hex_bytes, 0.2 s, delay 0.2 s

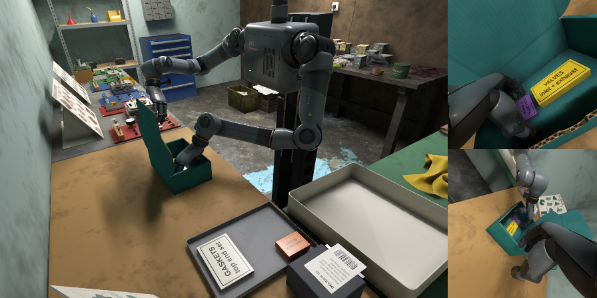R -312 432 1031, -28 94 -19, 56 0 -83, 42, tips 17 17 124, 26 76 125, 6 76 125, -15 76 121. L -167 576 802, 1 100 -1, 83 0 56, 68, tips 16 -3 123, 27 -88 125, 6 -88 124, -16 -88 121. Base. Camera 597, -2 50 86, 100 5 0

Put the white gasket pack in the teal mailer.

80080080080080080090180080080080080080080080080080080080075D8095FD8008008004147FF8297FE8017D08008007CF8008037CF800800800800
